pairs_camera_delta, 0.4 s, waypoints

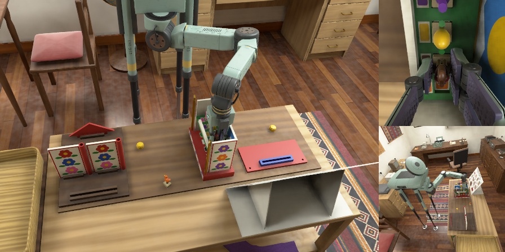R 99 43 1180, -5 67 74, 97 -13 18, 21. Base. Camera 1782, 5 -68 -74

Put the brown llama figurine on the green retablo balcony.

position x=+0 y=+4 z=+4 rotation rx=-0.1 ry=+0.0 rz=+0.0 grip=-21 | base forward=+0 left=+0 turn_left=+0.0
